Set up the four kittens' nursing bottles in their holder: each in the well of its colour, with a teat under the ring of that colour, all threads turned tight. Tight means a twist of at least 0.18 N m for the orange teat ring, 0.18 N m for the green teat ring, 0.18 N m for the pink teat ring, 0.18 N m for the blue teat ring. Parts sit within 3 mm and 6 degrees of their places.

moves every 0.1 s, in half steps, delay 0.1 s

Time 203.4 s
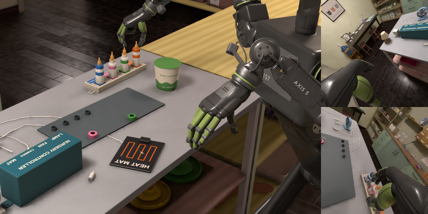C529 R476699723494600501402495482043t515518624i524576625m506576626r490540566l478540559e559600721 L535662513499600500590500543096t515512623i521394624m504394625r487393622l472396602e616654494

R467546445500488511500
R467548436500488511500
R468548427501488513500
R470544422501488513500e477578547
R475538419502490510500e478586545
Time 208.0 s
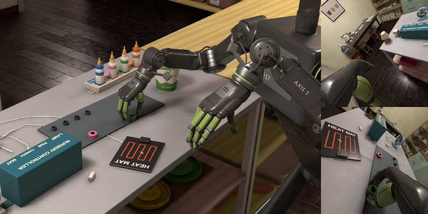C529 R482740666500600500420500439027t515524625i524566626m506566626r490540566l478539559e558709726 L535662513499600500590500543096t515512623i521394624m504394625r487393622l472396602e616654494

Rt500502500i500494500m500500499
Rt500506499i499498499m500498499
Rt501513497i499496498m500495498r500500498l501501498
Rt502519495i498494497m500491497r500500497
R502496504t502520495i499492498r500500497l501501497
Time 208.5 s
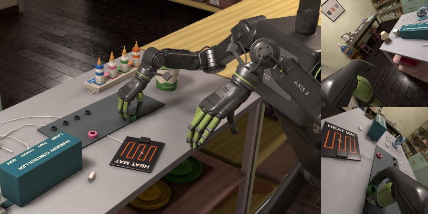C529 R482740666500600500420500439024t515526625i524564625m506565625r490540564l479540557e558709726 L535662513499600500590500543096t515512623i521394624m504394625r487393622l472396602e616654494

R501482506500502500500t501520495i499491498m500491497r500500497
R498466516500504500500t501519495r500500497l501500498
R495452539501500502500r500500497l500500498
R495448563500494500500i498491497m499490496r500500497l500500498e507470530
R493450584500490500500e513470529
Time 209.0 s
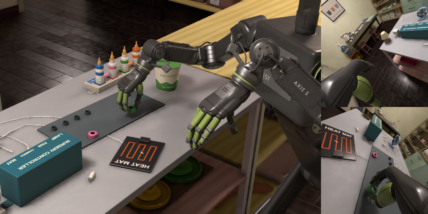C529 R481731674500600500421500439023t515526625i524564626m507565626r490540560l479540554e558705731 L535662513499600501590500543096t515512623i521394624m504394625r487393622l472396602e616654494

R490456592500488500500r500501497l500501498
R488456597500488500500
R488458597500488500500
R489458594500488500500r500501498l500501498
R489458594500488500500
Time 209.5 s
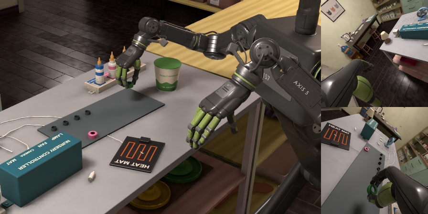C529 R477719703500600499429500430023t515526625i524564625m506565625r490541557l478541551e560698736 L535662513499600500590500543096t515512623i521394624m504394625r487393622l472396602e616654494

R490456596500490500500
R490458596503490501500r499502499
R490458596503488501500
R489458594502488499500
R490456596502490499500
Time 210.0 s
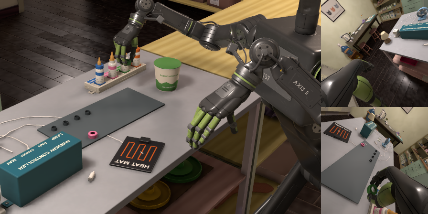C529 R474709727500600500436500423023t515526625i524564625m506565625r490543556l478542551e555688740 L535662514499600500590500543096t515512623i521394624m504394625r487393622l472396602e616654494

R492458595501490502500
R490460596501488502500
R489466590502488499500
R496478565502492499500
R500492539e488440503
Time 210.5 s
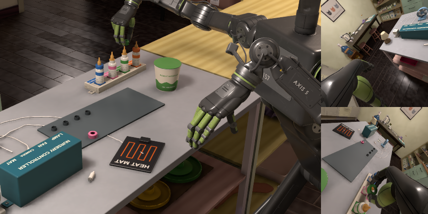C529 R471701751500600499444499417023t515526625i524564625m506565625r490543556l478542551e546667741 L535662514499600500590500543096t515512623i521394624m504394625r487393622l472396602e616654494

R501504522500498500500e495446502
R501504522502496499500
R504502524500496500500
R499500522501498502500
R494510511502498504500
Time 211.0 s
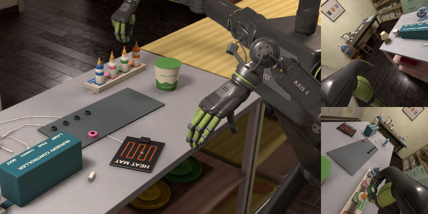C529 R471702757501600500446500416023t515526625i524564625m506565625r490543556l478542551e542652739 L535662514499600500590500543096t515512623i521394624m504394625r487393622l472396602e616654494

R495518502501496502500
R503514501
R504502498
hold
Rt500518495
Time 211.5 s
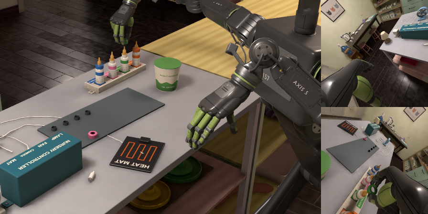C529 R470705758500600500448500415023t515526625i524564625m506565625r490543556l478542551e538651737 L535662514499600500590500543096t515512623i521394624m504394625r487393622l472396602e616654494

hold
hold
R504516500
R505532502
R505534502
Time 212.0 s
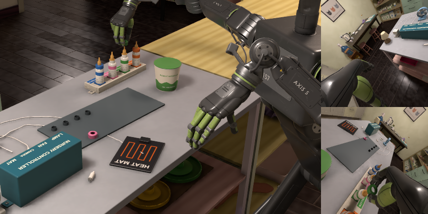C529 R470710758500600500448500415023t515526625i524564625m506565625r490543556l478542551e538652737 L535662514499600500590500543096t515512623i521394624m504394625r487393622l472396602e616654494

R504528500
R504524498
R504522498
R504518498
R504516498
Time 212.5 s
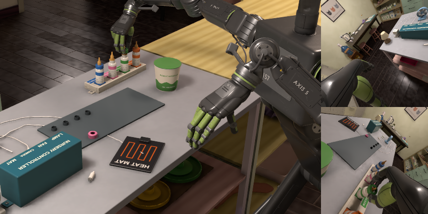C529 R470716758500600500448500415023t515526625i524564625m506565625r490543556l478542551e537655736 L535662514499600500590500543096t515512623i521394624m504394625r487393622l472396602e616654494

R503512497
R503508497
R504502498
hold
hold
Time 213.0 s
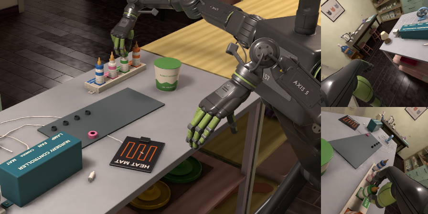C529 R470719758500600500448500415023t515526625i524564625m506565625r490543556l478542551e536656736 L535662514499600500590500543096t515512623i521394624m504394625r487393622l472396602e616654494

R504498498
R504498498500502500500
R504498500500514500500
R505500502500526500500
R504500500498534501500
R504500498500538500500
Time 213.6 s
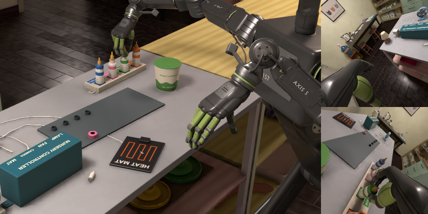C529 R471719758500600500437500422023t514526625i524564625m506565625r490543556l478542551e547661742 L535662513499600501590500543096t515512623i521394624m504394625r487393622l472396602e616654494

R502500499500540500500e555556521
R503500501502540499500
R503500501502540499500
R504502500499548498500t503519495m500491497
R505502502499568498500
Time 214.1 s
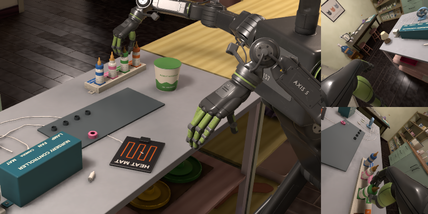C529 R470719758500600500411500455023t514526625i524564625m506565625r490543556l478542551e560672746 L535662513499600500590500543096t515512623i521394624m504394625r487393622l472396602e616654494

R505502502499584498500e551550502
R507502501500590500500e535568491
R504502500500594500500e520556487
R504502500499596498500
R504502500499596498500
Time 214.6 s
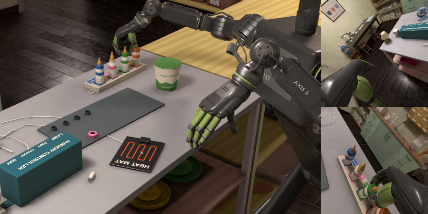C529 R470719758499600500407500536023t514526625i524564625m506565626r490543556l478542551e568684745 L535662514499600500590500543096t515512623i521394624m504394625r487393622l472396602e616654494

R505502502499598498500
R505502502498602496500
R504504500498604496500
R504504500500606496500e424418492
R506502499500600496500
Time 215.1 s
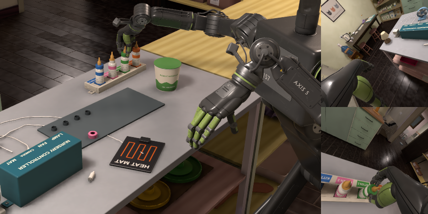C529 R470719758499600499465500594023t515526625i524564625m506565625r490543556l478542551e553673744 L535662514499600500590500543096t515512623i521394624m504394625r487393622l472396602e616654494

R510502502500590496500e413352471
R511500506499586498500e407350443
R508500503499588498500e396386413
R506500499500590500500e397440401
R499500494498562501500
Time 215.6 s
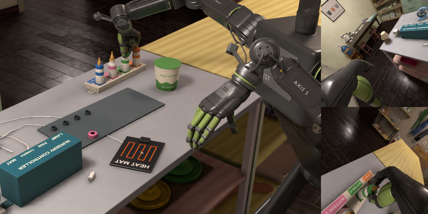C529 R472719759500600501555499584023t515526625i524564625m506565626r490543556l478542551e528642727 L535662513499600500590500543096t515512623i521394624m504394625r487393622l472396602e616654494

R499500494498524501500
R504500500
hold
hold
hold
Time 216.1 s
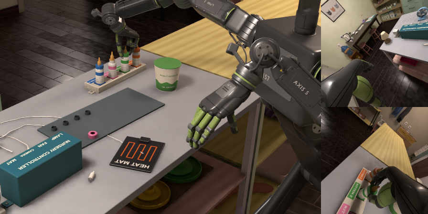C529 R471719759500600500564500577023t515526625i524564625m506565626r490543556l478542551e525643723 L535662514499600500590500543096t515512623i521394624m504394625r487393622l472396602e616654494

R501500497500496500500t502514496i499493498m500493497
R501498497500492500500t501505499i500498499m500498499
R502498499498488501500t500499500i500501500m500501500
R502498499498482501500t499497500i500503500m500504500
R503498501500460500500t499495500i500505500m500505500
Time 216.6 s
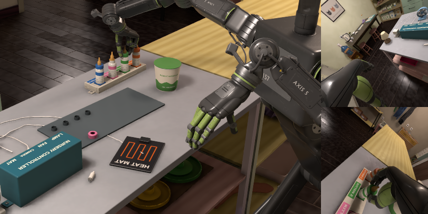C529 R471719759500600500557500582027t515524625i524566625m506566625r490543556l478542551e527642725 L535662514499600500590500543096t515512623i521394624m504394625r487393622l472396602e616654494

R504498500502438499500t499493500i500509500m500510500r500498504l500499504e557502554
R504496498500432500500t500496500i500507500m500507500l500499503e572534569
R502496499500446500500t500499500m500503500r500498507l501498506e565556559
R500500496500460500500r500500504l500500503e550578544
R499500492500466500500t500502500r500500504l500501503e546606534
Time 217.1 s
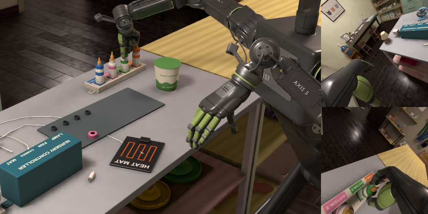C529 R471719759500600500512500599040t515519625i524574625m506574625r490541561l478540555e543652740 L535662514499600500590500543096t515512623i521394624m504394625r487393622l472396602e616654494

R500498496501468502500l500500502e542614521
R503496501501470502500r500500502
R505496502502468499500r500500502e532572503
R504498498500448500500l501500501
R504500498501420502500r500499501l501500501
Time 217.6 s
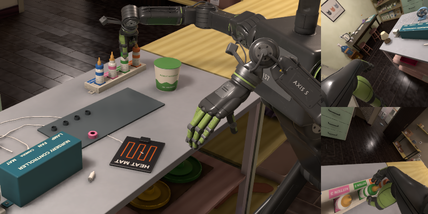C529 R470719757500600499473501596038t515520625i524574625m506573625r490541565l478540558e553677742 L535662513500600500590500543096t515512623i521394624m504394625r487393622l472396602e616654494

R505498502503406501500
R505496502503404501500l500499501
R504498498501404502500
R504498498501404502500
R504496498501404502500
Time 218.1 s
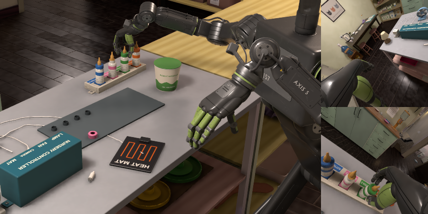C529 R470719758500600499412501548038t515520625i524574625m506573625r490540566l478539560e566689743 L535662514499600500590500543096t515512623i521394624m504394625r487393622l472396602e616654495

R504496498503404501500
R502496499503404501500
R502496499501402502500
R502498499501402502500
R504496498501430502500
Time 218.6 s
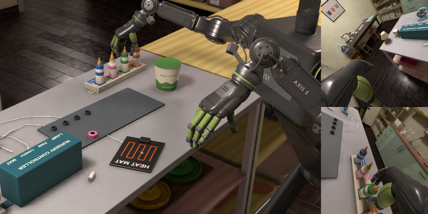C529 R471720758501600500408500460038t515520625i524574625m506573625r490540566l478539560e557681743 L535662514499600500590500543096t515512623i521394624m504394625r487393622l472396602e616654494

R504494500501462502500
R504496500501478502500
R504496498500482500500
R504496498500482500500
R502496499500482500500
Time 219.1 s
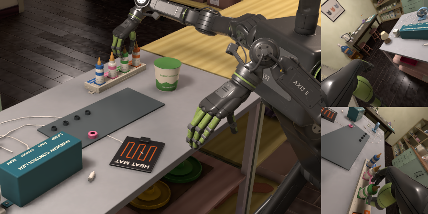C529 R471719758500600500426500432038t515520625i524574625m506573625r490540566l478539560e550675742 L535662514499600500590500543096t515512623i521394624m504394625r487393622l472396602e616654494

R502498499500482500500
R504496500503482501500
R504498500503482501500
R504498500500482500500
R505496502500484500500
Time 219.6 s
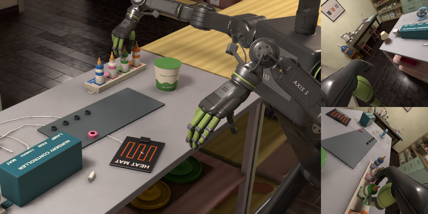C529 R471720758500600500439500421038t515520625i524574625m506573625r490540566l478539560e544670739 L535662514499600500590500543096t515512623i521394624m504394625r487393622l472396602e616654494

R504494500500486500500
hold
hold
hold
hold
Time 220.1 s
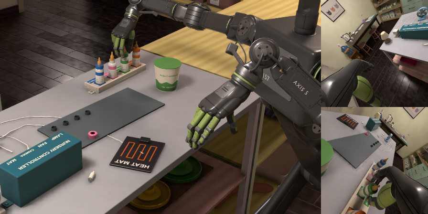C529 R471719758500600500446500416038t515520625i524574625m506573625r490540566l478539560e540670737 L535662514499600500590500543096t515512623i521394624m504394625r487393622l472396602e616654494

hold
hold
R503498497
hold
R504496498
hold
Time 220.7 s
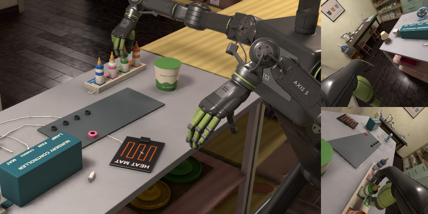C529 R471719758500600500446500416038t515520625i524574625m506573625r490540566l478539560e540670737 L535662514499600500590500543096t515512623i521394624m504394625r487393622l472396602e616654494

hold
R502496495t500506500i500495500m500495500
R499496492
Rt500506500i500495500m500495500
Rt500506500i500495500m500495500
R504498498t500506500i500495500m500495500
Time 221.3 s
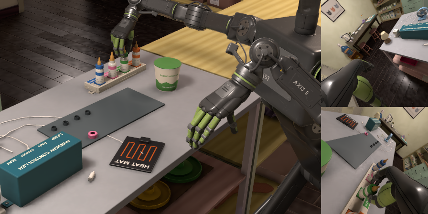C529 R470719757500600500446500416027t515526625i524568625m506568626r490540566l478539560e540670737 L535662514499600500590500543096t515512623i521394624m504394625r487393622l472396602e616654494

Rt500500499i500495500m500500499
Rt500505499i499499500m500498499
R504498498500502500500t501513496i499497499m500495498r500500498l501500498
R504498500500508500500t502519495i499495498m500492498r500500497
R504498498500514500500t501514496m500494498l501501497
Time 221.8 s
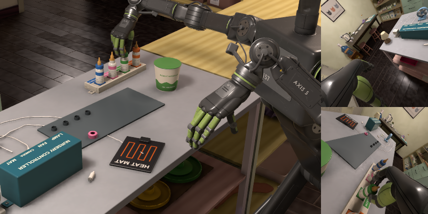C529 R470719757500600500444500417024t515528625i524567626m506567625r490540565l479539559e542670738 L535662514499600500590500543096t515512623i521394624m504394625r487393622l472396602e616654494

R501498497500518500500m500493498r500500497
R501498497500518500500r500500497l501501497
R503498497500518500500t502514496i499494498m500492497
R504498498500518500500r500500497l500500498
R504498500500518500500t503515496l500500498
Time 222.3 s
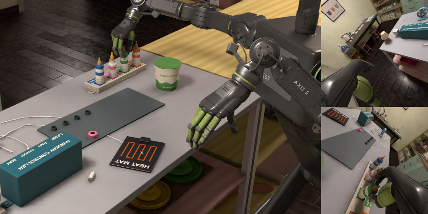C529 R470719757501600500430501428023t514528624i524566625m507567625r490540560l479540554e549672742 L535662514499600500590500543096t515512623i521394624m504394625r487393622l472396602e616654494

R504498498498518501500i499493499r500501497l500500498
R504498498499520503500t502516496l500501498
R504498498500520500500t502517495m499492497r500501498l500501498
R504498500500518500500i498492498m499491497r500501498
R502498499500536500500t503518495r500501499l500501499
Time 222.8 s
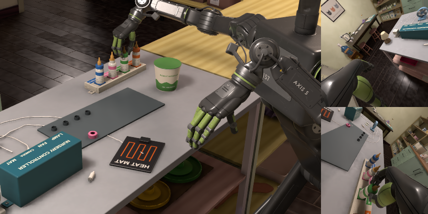C529 R470719757500600500419500441023t515528624i524566625m506567625r490541557l478541552e555678743 L535662514499600500590500543096t515512623i521394624m504394625r487393622l472396602e616654494

R502500499499568498500r500501499
R504500500499590498500
R504498500500596500500
R502498499500594500500t502517495r499502499
R499498498500594500500
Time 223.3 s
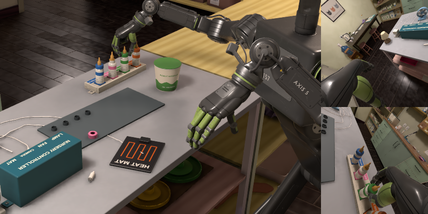C529 R471719758500600500400500507023t515528624i523566625m506567625r490542556l478542551e567686744 L535662514499600500590500543096t515512623i521394624m504394625r487393622l472396602e616654494

R501500497499594498500
R501498497497600499500
R501500497497606499500
R501500497499606498500
R504500498499602498500
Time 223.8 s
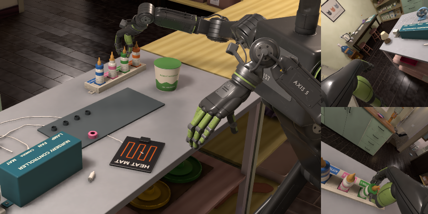C529 R470719757500600499445500584023t515528624i523566625m506567625r490543555l478542551e558681743 L535662514499600500590500543096t515512623i521394624m504394625r487393622l472396602e616654495

R504500500499592498500e427394493
R505498502499580498500
R508496503499574498500e419338461
R508496503497576499500e414374433
R503500497497586499500e397414406
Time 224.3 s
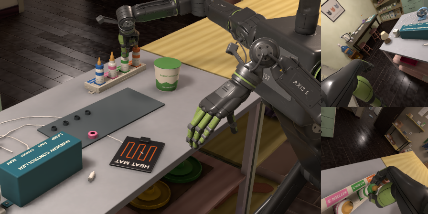C529 R471719758500600500527500596023t515528624i523566625m506567625r490543555l478542551e537647735 L535662514499600500590500543096t515512623i521394624m504394625r487393622l472396602e616654494

R501498493498586501500t500512497i499494498m500494498e405462404
R499498492498554501500t500514496
Rt501516496i499493498m500493498
Ri499492498m500492498
Rt502517495
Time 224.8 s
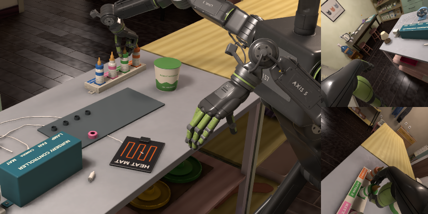C529 R470719758500600500563500577023t514528624i524566625m506567625r490543555l478542551e524642722 L535662514499600500590500543096t515512623i521394624m504394625r487393622l472396602e616654494

hold
hold
hold
hold
R504498498
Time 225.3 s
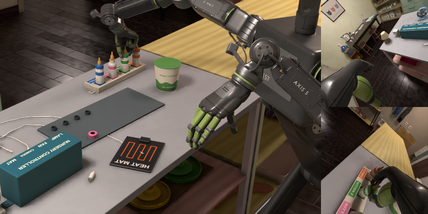C529 R470719758500600500563500578023t514528624i524566625m506567625r490543555l478542551e524642722 L535662513499600500590500543096t515512623i521394624m504394625r487393622l472396602e616654494

hold
hold
hold
R502498499500496500500t501509498i499496499m500496499
R502498499500492500500t500499500i500499500m500499500
R504496500501490502500t500498500i500502500m500502500
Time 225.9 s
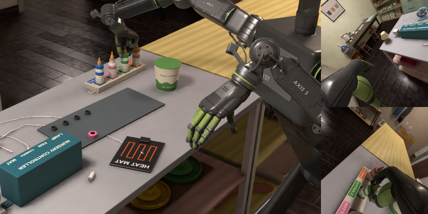C529 R470719758501600500561500579024t514527625i524567625m506567625r490543555l478542551e524642723 L535662514499600500590500543096t515512623i521394624m504394625r487393622l472396602e616654494

R504496500501486502500t500496500i500504500m500504500
R505496502500464500500t500493500i500508500m500508500r500499502l500499501
R504496505500440500500i500507500r501496504l500500503
R503496503501430502500t500496500i500503500m500503500r500499505l500499503
R502498499501428502500r500499503l501498506e554480537
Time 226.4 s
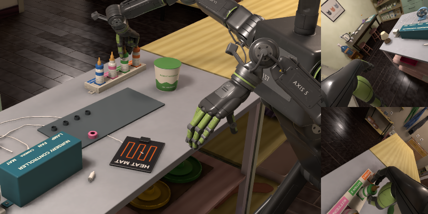C529 R470719758500600500531500595039t514520625i524574625m506575626r490541558l478541553e535640732 L534662514500600500590500543096t515512623i521394624m504394625r487393622l472396602e616654494

R504498498501428502500t501500500m500499500r500500506e544462520
R503494501503424501500l500500503
R503494501502414499500r500499504l500500502e546452510
R504496500500406500500r500500502
R505496502501410502500
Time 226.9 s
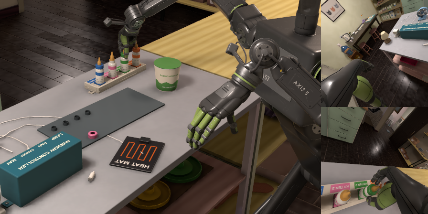C529 R470719758501600500457500590039t515520625i524574625m506574626r490540565l478540558e548628736 L535662513499600501590500543096t515512623i521394624m504394625r487393622l472396602e616654494

R505498502501416502500
R503496501500428500500l501500501
R502496499500442500500
R502496499503452501500
R503496501503454501500
